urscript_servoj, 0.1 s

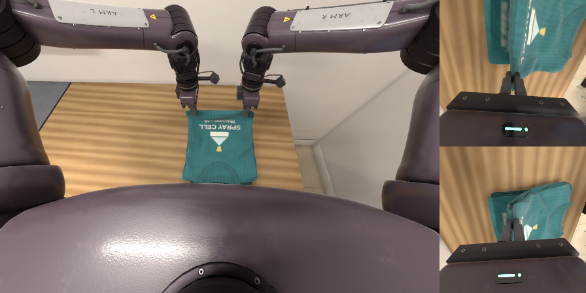R joints 110 19 -117 90 -71 23 67, 499 -84 198, -8 0 -100, -100 -2 8, 5. L joints 111 25 -118 93 -72 22 67, 494 120 199, -8 0 -100, -100 -2 8, 7. Torso joints 755. Base. Camera 119 3 665, 43 2 -90, 4 -100 0
servoj([1.9180, 0.3374, -2.0419, 1.5643, -1.2447, 0.3991, 1.1749]) # right
rq_move(243) # right
servoj([1.9324, 0.4407, -2.0550, 1.6304, -1.2561, 0.3772, 1.1713]) # left
rq_move(239) # left
set_torso([0.755])
set_base([0.000, 0.000, 0.0000])

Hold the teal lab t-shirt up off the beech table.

servoj([1.9575, 0.3507, -2.0340, 1.6030, -1.2545, 0.4115, 1.1969]) # right
rq_move(255) # right
servoj([1.9664, 0.4531, -2.0430, 1.6596, -1.2752, 0.3945, 1.1858]) # left
rq_move(243) # left
set_base([0.000, 0.000, -0.0002])
